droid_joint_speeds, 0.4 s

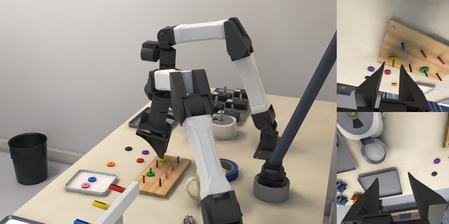R joints 0 22 77 78 89 1, 398 -296 122, 4 2 -100, 2 100 2, 75. L joints 50 44 60 69 101 59, 355 -56 43, 22 4 -97, -17 98 0, 40. Camera -148 1164 712, 34 -86 -37, -93 -37 -1

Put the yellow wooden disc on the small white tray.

[0.00, 0.00, 0.00, 0.00, 0.00, 0.00, 0.00, 0.00, 0.00, 0.03, -0.04, 0.00, 0.00, 0.47]
